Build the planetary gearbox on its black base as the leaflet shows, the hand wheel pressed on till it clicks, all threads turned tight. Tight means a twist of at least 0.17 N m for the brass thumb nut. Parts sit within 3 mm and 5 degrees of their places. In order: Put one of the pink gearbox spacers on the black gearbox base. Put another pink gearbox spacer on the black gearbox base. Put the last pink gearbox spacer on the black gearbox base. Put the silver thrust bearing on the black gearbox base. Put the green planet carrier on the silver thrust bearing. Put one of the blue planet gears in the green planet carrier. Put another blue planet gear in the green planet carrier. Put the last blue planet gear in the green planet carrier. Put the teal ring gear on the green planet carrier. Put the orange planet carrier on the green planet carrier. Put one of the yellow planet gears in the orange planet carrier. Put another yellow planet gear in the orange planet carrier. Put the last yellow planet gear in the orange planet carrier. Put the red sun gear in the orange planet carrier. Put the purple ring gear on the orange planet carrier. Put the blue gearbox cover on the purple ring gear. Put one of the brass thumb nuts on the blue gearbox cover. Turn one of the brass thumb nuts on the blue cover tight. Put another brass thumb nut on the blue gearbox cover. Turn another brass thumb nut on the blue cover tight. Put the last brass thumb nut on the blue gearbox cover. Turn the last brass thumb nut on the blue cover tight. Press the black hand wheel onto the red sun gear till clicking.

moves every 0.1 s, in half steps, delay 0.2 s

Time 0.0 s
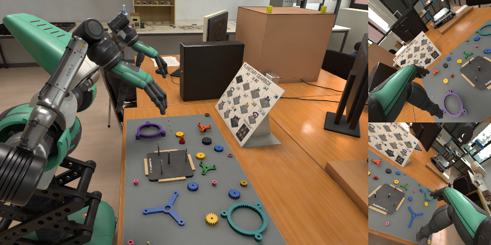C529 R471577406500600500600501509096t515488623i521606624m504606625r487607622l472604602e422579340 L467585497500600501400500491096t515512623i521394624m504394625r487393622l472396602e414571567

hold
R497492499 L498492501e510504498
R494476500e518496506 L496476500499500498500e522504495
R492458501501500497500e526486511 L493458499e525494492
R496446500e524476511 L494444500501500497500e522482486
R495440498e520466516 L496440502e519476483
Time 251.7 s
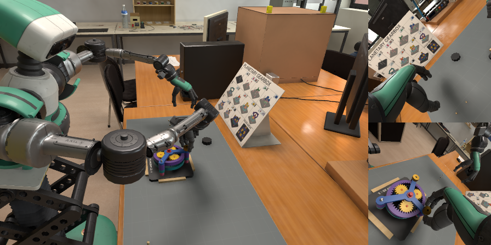C529 R505638449500600499450501587024t514527624i524566625m506566625r490542562l478541556e468585363 L501631525500600501401500512067t515494624i524412625m506413625r490460566l479461560e397575554

R498498501498432501500r500500502
R499498498497474499500r500499501l501500501
Rt501501500r500499501
Rr500499501
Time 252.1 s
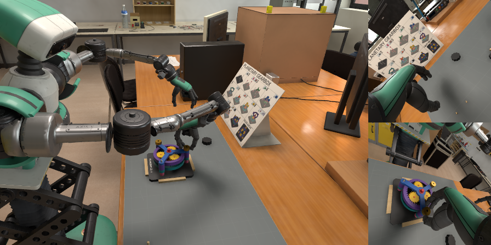C529 R505638450499600499409499541024t514527624i524566625m506566625r490542564l478540557e468585388 L501631525500600501401500512067t515494624i524412625m506413625r490460566l479461560e397574554

Rl500499501
hold
hold
Ri500499500l500499501
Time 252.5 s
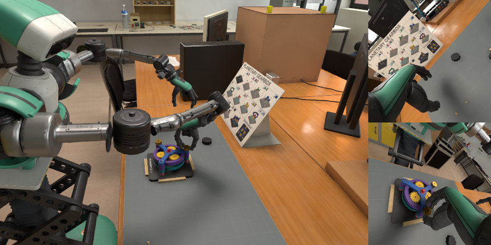C529 R505638449500600499409500541024t515527624i524566625m506566625r490540565l479540559e468585389 L501631525500600501401500512067t515494624i524412625m506413625r490460566l479461560e397574554

R500498500500506500500t500504500i500495500m500496500
R500498500500518500500
R501500497499556498500t500501500i499500500m500501500e511500417
R501500497499596498500t501513496i498495498m500496498r500500499l501501499
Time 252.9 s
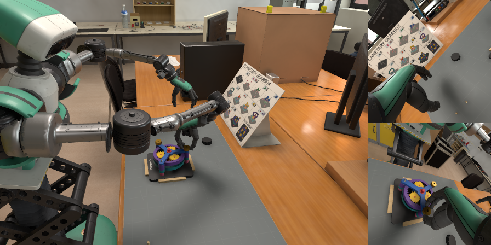C529 R505638449500600499410500544021t515528624i524564626m506564625r490540566l478539560e468585389 L501631525500600501401500512067t515494624i524412625m506413625r490460566l479461560e397574554

R501498497502616499500t503526490i498488495m499490495r500500497l501501497e497494358
R499498498503620501500t504533485i497482493m499485493
R498496501502610499500t504531486r500500497l501500497e482470401
R499496503504598498500t504531486i497481493m500485493r500500497e484450431
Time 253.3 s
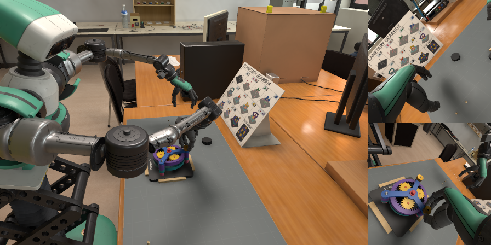C529 R505638449500600497456502590016t515532623i524563625m506563624r490540564l479540558e469585368 L501631525500600501401500512067t515494624i524412625m506413625r490460566l479461560e397575554

R499496503504588498500l500500498
R498496501502582499500i498482494m499486494r500500497l500500498
R498496501502578499500t504529488i497485495m499487495l500500498
R498498501502578499500t504526490i497486495m499488495r500501497l500501498e498476501
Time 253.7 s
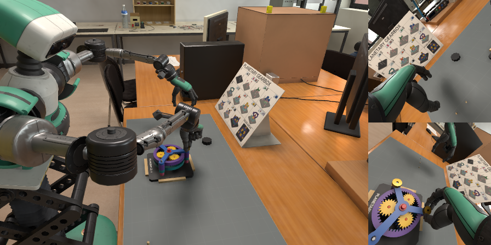C529 R505638449500600499524501597015t515532623i524562625m507562624r490540560l479540555e466576352 L501631525500600501401500512067t515494624i524412625m506413625r490460566l479461560e397574554

R499498503500582500500t504523492i497488496m500490496l500501498
R501498502500588500500t504519493i498489496m500491496
R501498502500596500500t503516495i498491497m500493497r499501499l500501499
R501498502500608500500t503515495i498492497m500494497r499501499l500501499e517496571
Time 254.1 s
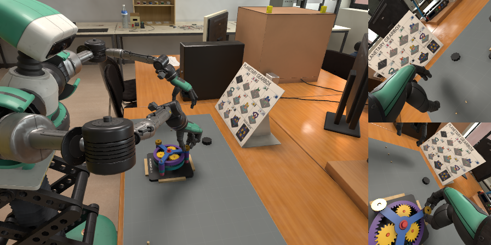C529 R504638449500600499573501568016t514531624i524562625m506562625r491541557l479541552e465570352 L501631525500600501401500512067t515494624i524412625m506413625r490460566l479461560e397574554

R501498502498618501500t503516495i498491497m500493497
R503498501497622499500t503519494i498490497m500492497r500501499e514506609
R503498501497624499500t504525490i498487495m500490495
R502498499497624499500t505528489i498487495m499489495e499522611
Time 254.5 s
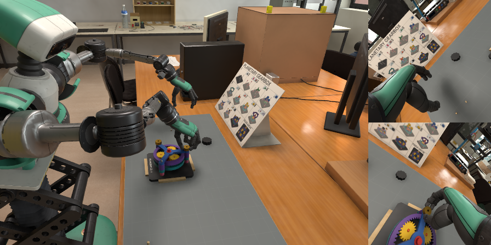C529 R505638449499600501600501497016t514531624i523562625m506562624r490542556l478542551e468569364 L501631525500600501401500512067t515494624i524412625m506413625r490460566l479461560e397575554

R502498499498622501500
R500498500498622501500e484530602
R500498500498602501500
R499496498498556501500t506526490i498489496m501490496e488508544
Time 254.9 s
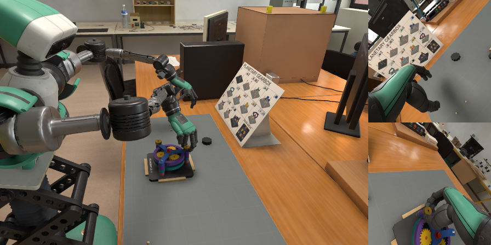C529 R505638449501600500562500422016t513531624i523561625m505561624r490543556l478542551e469574386 L501631525500600501401500512067t515494624i524412625m506413625r490460566l479461560e397574554

Rt506524491
hold
Rt505523492i499489497m500491496
R500498500498498501500t503513496i499494498m500495498
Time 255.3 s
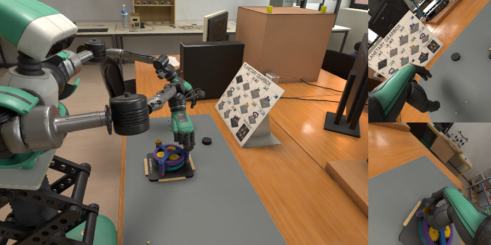C529 R505638449501600500531499405016t514531624i523562625m506562625r490543556l478542551e466576396 L501631525500600501401500512067t515494624i524412625m506413625r490460566l479461560e397574554

R502498499498492501500t500501500i500499500m500499500
R502498499499468503500t500499500i499501500m500501500
R502498499499428503500t500499500i500501500m500501500
R499498498499396503500t500499500i500502500m500502500e513464418
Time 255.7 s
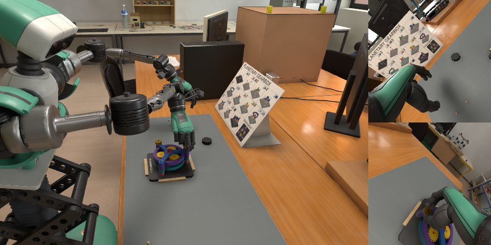C529 R505638449502600499536499407018t514529624i523563625m506563625r490543556l478542551e466576396 L501631525500600501401500512067t515494624i524412625m506413625r490460566l479461560e397574554

R497500497500382500500
R497500497500380500500t499500499e505470398
R497500499498380501500t499501499
R499500498498382501500e491488397
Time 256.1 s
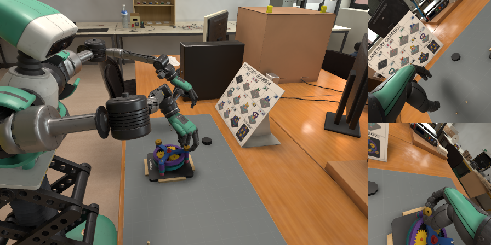C529 R505638449501600500589499455023t514527624i523565625m506565625r490543556l478542551e469570382 L501631525500600501401500512067t515494624i524412625m506413625r490460566l479461560e397574554

R499498498501382502500
R499498498501388502500e483504414
R499498498500400500500e485496443
R502500499500410500500r500499502l500499501
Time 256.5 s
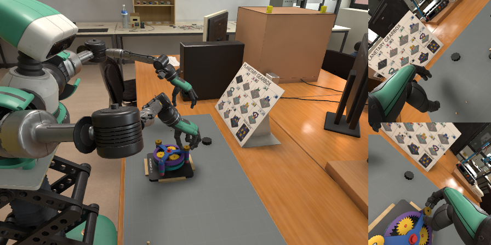C529 R505638449500600499593500538022t514527624i523565625m506565625r490543556l478542551e467568361 L501631525500600501401500512067t515494624i524412625m506413625r490460566l479461560e397575554

R503500501501416502500t501500500
R503500501501420502500l500500501
R504498498503424501500r500500502l501500502
R503498501501420502500e506578508
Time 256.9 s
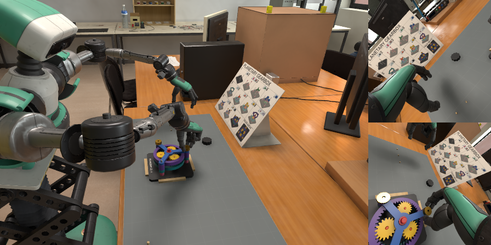C529 R504638449500600498550502586022t514527623i523565625m506565625r490541558l478541552e465568352 L501631525500600501401500512067t515494624i524412625m506413625r490460566l479461560e397574554

R503500501501410502500e509602531
R499502498501400502500
R499502498500392500500
R501500502499384498500
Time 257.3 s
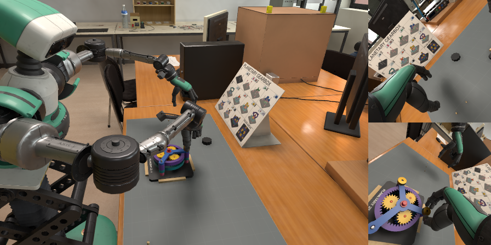C529 R505638449499600499492501600023t515527624i523565625m506565625r490542559l479541554e466583354 L501631525500600501401500512067t515494624i524412625m506413625r490460566l479461560e397574554

R498502501500380500500
R498500501500390500500e499480637
R498496501500434500500
R500496500497476499500r500499501l500499501
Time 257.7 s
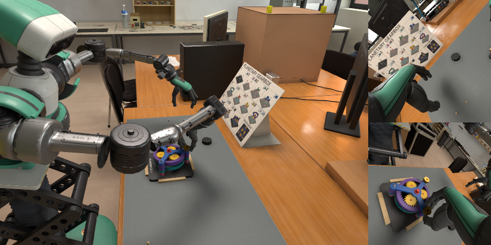C529 R505638449499600500421500562023t515527624i523565625m506565625r490542559l479541554e469588376 L501631525500600501401500512067t515494624i524412625m506413625r490460566l479461560e397574554

R501498497t500501501
hold
R500498500499500498500r500500501l500500501
R500500500i500501500m500501500r500500502l500500502
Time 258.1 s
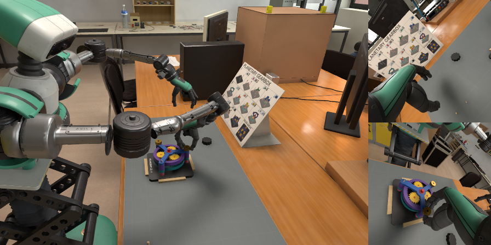C529 R505638449499600499411500545023t515527624i523565625m506565625r490541560l478540555e468586387 L501631525500600501401500512067t515494624i524412625m506413625r490460566l479461560e397575554

hold
Rt500504500i500497500m500497500r500500505l501499504
R500500500500506500500t501506498i500497499m500497499r500500504
R500500500500522500500t502517495i499492498m500493497r500500501l501500500
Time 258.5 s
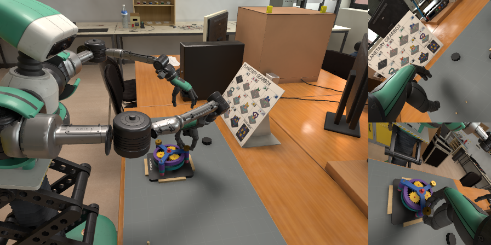C529 R505638449500600499411500545023t515528625i523566625m506566625r490541562l478540557e468586387 L501631525500600501401500512067t515494624i524412625m506413625r490460566l479461560e397575554

R502500499499560498500t503529488i498487495m499488494r500500497l501500497
R499500498499596498500t504534485i498483494m499485493e502508377
R499498498502616499500m499486494r500500497l501500497
R500498500503618501500i497483494r500500497
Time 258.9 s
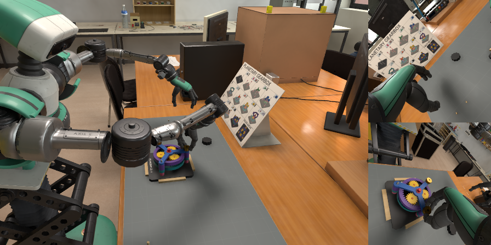C529 R505638449500600498428502569016t515532623i523563625m506562624r490541563l479539557e469587379 L501631525500600501401500512067t515494624i524412625m506413625r490460566l479461560e397575554

R500498500502608499500m500485494l500500498e483476409
R499498503502598499500t505530487i497484494m500486494r500500497l500500498
R499498503502592499500t505528489i498485495m500488495l500501498
R498498501503588501500t504526489i498486495m499489495r499501497l500501498
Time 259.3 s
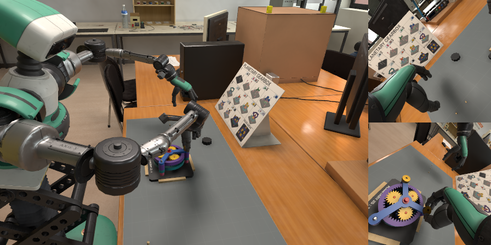C529 R505638449500600498499502600015t514532624i523563625m506562624r491540560l479539554e467585355 L501631525500600501401500512067t515494624i524412625m506413625r490460566l479461560e397575554

R500500500503586501500t504523491i498489496m500491496
R501500502500588500500t504520493i498490497m500492497l500501499
R501500502500592500500r500501499
R501500502500598500500l500501499
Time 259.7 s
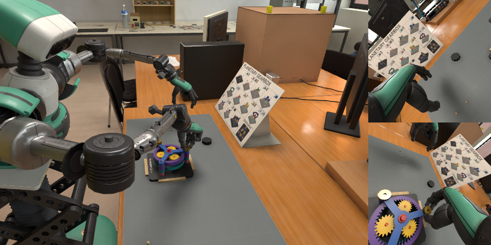C529 R504638449499600500559501581016t514532624i524563625m506562624r490541557l479540552e465578349 L501631525500600501401500512067t515494624i524412625m506413625r490460566l479461560e397575554

R501500502500608500500r500501499l500501499
R503500501498618501500
R503500501498622501500e516506604
R503500501497622499500t504522492i498489496r500501500
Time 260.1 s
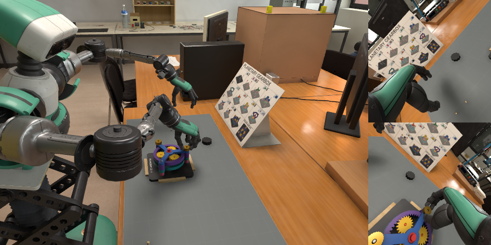C529 R504638449500600500598500521016t514531624i524563625m506562624r490542556l478542551e468578357 L501631525500600501401500512067t515494624i524412625m506413625r490460566l479461560e397575554

R502500499497620499500
R502500499498620501500e493504612
R502500499499622503500e484470611
R502498499498608501500e480474595
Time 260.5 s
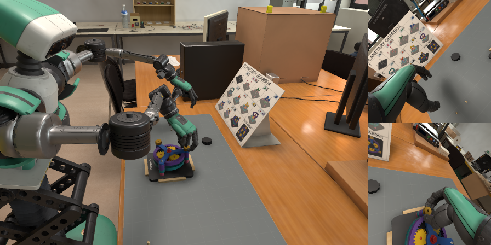C529 R505638449501600500580499440016t514531624i523562625m506562624r490543556l478542551e469581378 L501631525500600501401500512067t515494624i524412625m506413625r490460566l479461560e397574554

R500498500498564501500t506524492i498491497
R499500498498524501500
hold
R501498497
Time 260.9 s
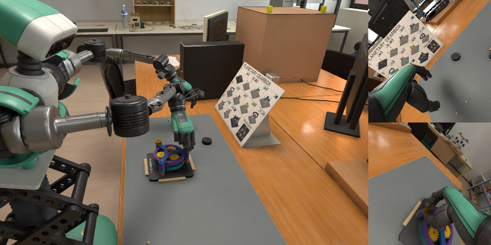C529 R505638449501600499532499405016t513531624i523562625m506562625r490543556l478542551e466577396 L501631525500600501401500512067t515494624i524412625m506413625r490460566l479461560e397574554

R501498497501498502500t504515496i499493498m500495498
R501498497501494502500t501504499i500498499m500499499e502488495
R502498499501476502500t500499500i500501500m500501500e503474488
R502500499499438503500t500499500i500502500m500502500e508464457
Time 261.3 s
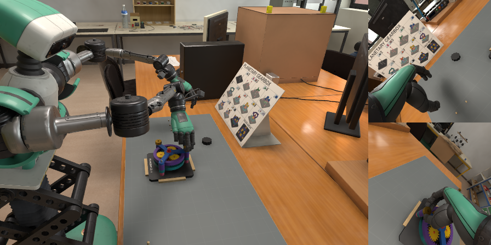C529 R505638449502600499532499405017t514530624i523562625m506562625r490543556l478542551e466578396 L501631525500600501401500512067t515494624i524412625m506413625r490460566l479461560e397574554

R501500497499402503500t500499500i500502500m500502500
R497502497499386503500i500501500
R497500497498384501500t500501499
R497498499500384500500e500480398
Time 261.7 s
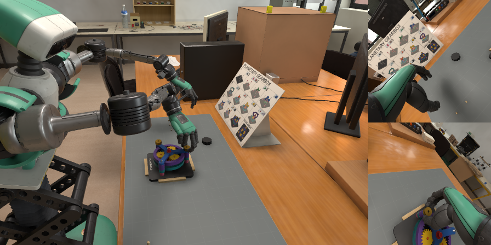C529 R505638449501600499574499433022t514527625i523564625m506565625r490543556l478542551e468571388 L501631525500600501401500512067t515494624i524412625m506413625r490460566l479461560e397574554

R499498498501384502500
R499500498499384503500e488496399
R499500498500386500500t499501500
R500498500500396500500e484502431
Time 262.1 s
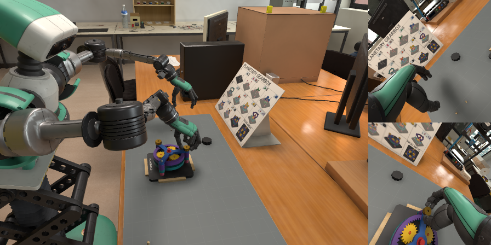C529 R505638449500600499600500509022t514528624i523565625m506565625r490543556l478542551e468568367 L501631525500600501401500512067t515494624i524412625m506413625r490460566l479461560e397575554

R500500500501406502500
R502498499501414502500i500499500
R502498499503418501500
R504498500503422501500
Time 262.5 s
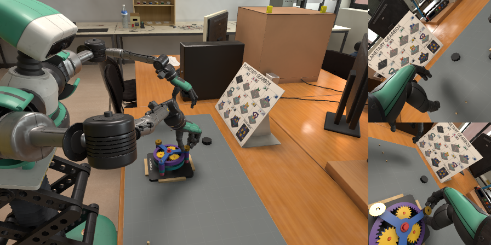C529 R504639449500600498568501574022t513528624i523565625m506565625r490543556l478542551e466568353 L501631525500600501401500512067t515494624i524412625m506413625r490460566l479461560e397574554

R503500501501420502500e507558506
R501500502500414500500e509584522
R500500500500410500500
R501500497500400500500t501500500
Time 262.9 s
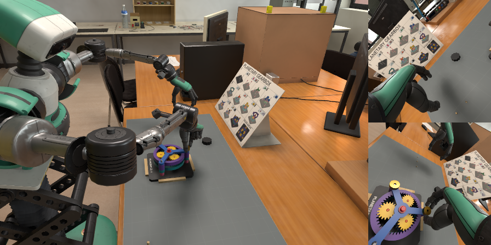C529 R505638449499600498516502599022t513528624i523565625m506565625r490543556l478542551e466576352 L501631525500600501401500512067t515494624i524412625m506413625r490460566l479461560e397575554

R500500500500390500500
R501500502500384500500
R498500501500390500500i500498499e503490631
R498498501500430500500
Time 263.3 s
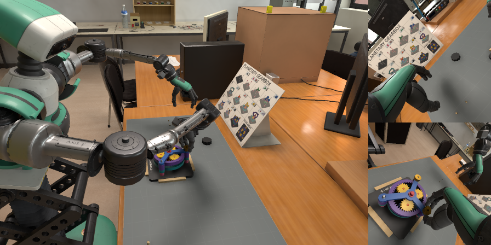C529 R505638449500600499445501584022t514528624i523565625m506565625r490543556l478542551e469587365 L501631525500600501401500512067t515494624i524412625m506413625r490460566l479461560e397575554

Ri500499500
R501500497497496499500t499501500
hold
hold
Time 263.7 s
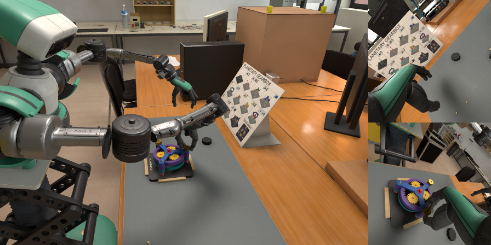C529 R505638449499600499416500554022t514527624i523564625m506565625r490543556l478542551e469586383 L501631525500600501401500512067t515494624i524412625m506413625r490460566l479461560e397574554

hold
R499498498499506498500t502503500i500501500m500499501r500497510l501497509
R499498498500518500500t502506499i500498500m500499500
R500500500500554500500t503518495i499492498m500493498r500499505l500499505e502502428
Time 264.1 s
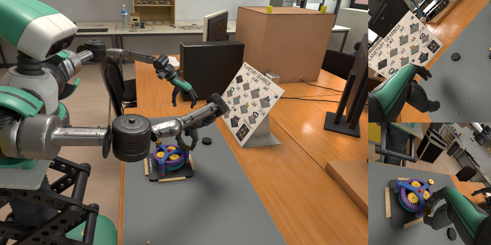C529 R505638449500600499416500555022t513528624i523564625m506565625r490543557l478541551e469586383 L501631525500600501401500512067t515494624i524412625m506413625r490460566l479461560e397574554

R500500500500592500500t504527490i498486496m500488495r500501498l500501498
R497500499502612499500t504531487i498485494m499488494r500500497l501500497
R497498499502614499500t505531486i497484494m499487494r500500497l501501498e485480393
R498498501502604499500t505532486i497483494r500500497l501501498
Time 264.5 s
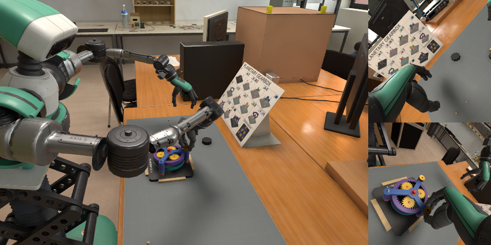C529 R505638449500600498450502587016t514532624i524563625m506562624r490541563l479540557e469586370 L501631525500600501401500512067t515494624i524412625m506413625r490460566l479461560e397574554

R499498503502592499500t506531486m500487494l500500498
R499498503502586499500t505530487i498484494m500488494r500500497l500500498
R499498503502584499500t505527488i498486495m500490495l500500498
R499498503502584499500t505525490i498487495m500491496r500501497l500501498
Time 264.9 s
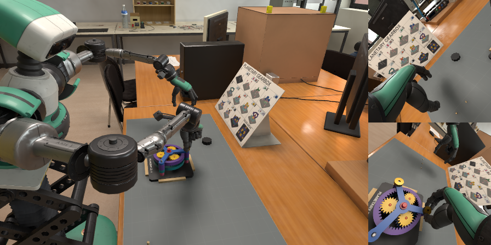C529 R504638449500600498520502598015t513532624i524563625m506562624r490540560l479540554e466581352 L501631525500600501401500512067t515494624i524412625m506413625r490460566l479461560e397575554

R499500503500588500500t505522491i498489496m500492496
R501500502500594500500t505521492l500501499
R501498502500602500500r499501499l500501499
R501498502500610500500t506524491i497487496m500490496e518498573
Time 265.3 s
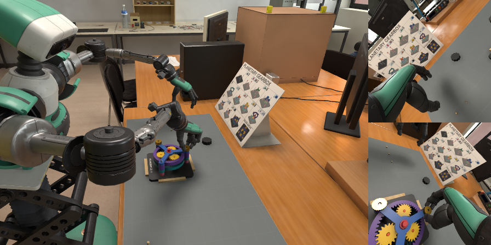C529 R504639449500600500573501568015t513532623i524563625m506563624r490541557l479541552e465575351 L501631525500600501401500512067t515494624i524412625m506413625r490460566l479461560e397575554

R503498501497616499500t506526489i497486495r500502499
R503498501497618499500m500489495e515506607
R503500501497618499500m500490496
R503498501498618501500t505526490e500520608
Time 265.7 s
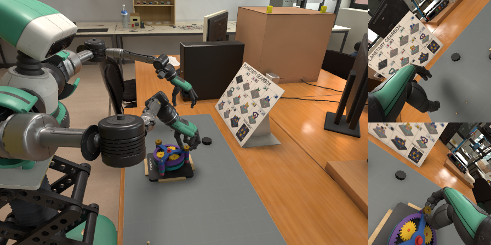C529 R504638449500600500600500496015t514532623i524563625m506562624r490543556l478542551e469574363 L501630525500600501401500512067t515494624i524412625m506413625r490460566l479461560e397574554

R502498499498618501500i498487495e492514605
R502500499496618502500e482494607
R502498499496604502500e481492593
R500498500498562501500
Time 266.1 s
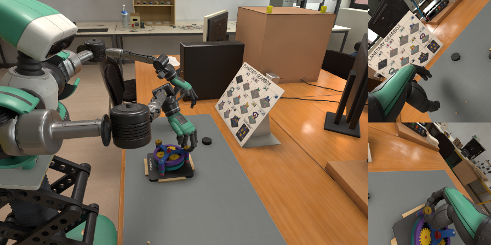C529 R505638449501600501564500423016t513531624i524562625m506562624r490543556l478542551e469578384 L501631525500600501401500512067t515494624i524412625m506413625r490460566l479461560e397574554

R499498498498524501500t507525490i498489496m499491496
hold
hold
R501498497498494501500t504517495i499492498m500494498
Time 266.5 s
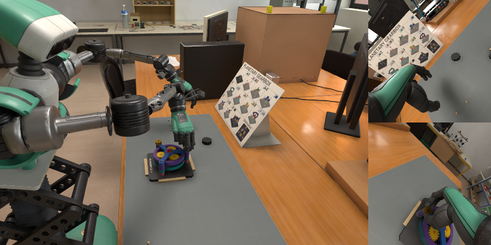C529 R505638449501600499531499405016t513532624i524562625m506562624r490543556l478542551e466577396 L501631525500600501401500512067t515494624i524412625m506413625r490460566l479461560e397575554

R501498497498482501500t501504499i500498499m500499499
R501498497501446502500t499499500i500501500m500501500
R501498497499408503500t499499500m500502500e514468429
R499498498498388501500t500499500i500501500
